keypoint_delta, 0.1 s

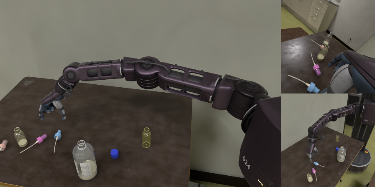R -329 628 666, 0 98 -21, -100 0 -1, 47, tips 13 -1 104, 13 79 105, 5 37 63, -9 33 56, -18 32 51. Camera 731, 0 61 79, 100 0 0

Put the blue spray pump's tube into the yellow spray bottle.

R501514500483500499515500500t500512500i500487500m500499500r500500500l500500500
